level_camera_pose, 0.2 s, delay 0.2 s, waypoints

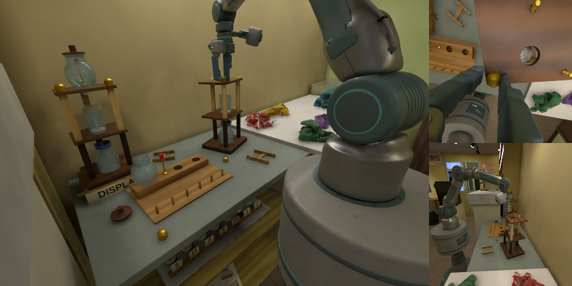R 44 97 910, -1 100 0, 81 1 59, 34. Base. Camera 453, -2 41 91, 100 6 0
R511524478499600500581501559034 B500500500

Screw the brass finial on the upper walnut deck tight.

R510524479500600499555500583033 B501500500
